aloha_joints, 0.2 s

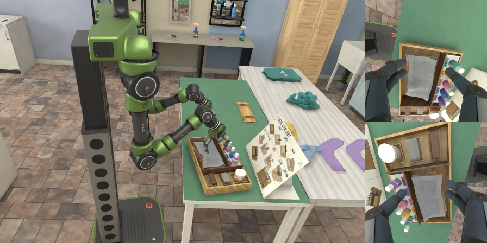R joints -17 -5 126 -16 -79 -162, 478 -139 1000, 9 -2 -100, -99 8 -9, 79, tips 0 -49 145, 12 48 147, -12 48 147. L joints -21 -2 124 -18 -79 -159, 487 109 1000, 9 1 -100, 99 6 9, 79, tips 0 48 146, 12 -48 147, -12 -48 146. Torso joints 704. Base. Camera 16 -1114 1866, 22 80 -56, 97 -22 7
[-0.365, -0.038, 2.156, -0.311, -1.382, -2.779, 0.63, 0.000, 0.048, 0.146, 0.012, -0.048, 0.147, -0.012, -0.048, 0.146, -0.293, -0.081, 2.202, -0.277, -1.372, -2.825, 0.63, 0.000, -0.049, 0.145, 0.012, 0.048, 0.147, -0.012, 0.048, 0.147, 0.704, 0.000, 0.000, 0.000]

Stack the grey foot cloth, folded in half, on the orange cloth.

[-0.352, -0.131, 2.324, -0.369, -1.410, -2.767, 0.63, 0.000, 0.049, 0.146, 0.012, -0.048, 0.147, -0.012, -0.048, 0.146, -0.299, -0.164, 2.354, -0.335, -1.387, -2.790, 0.63, 0.000, -0.049, 0.145, 0.012, 0.048, 0.146, -0.012, 0.048, 0.147, 0.704, 0.000, 0.000, 0.000]
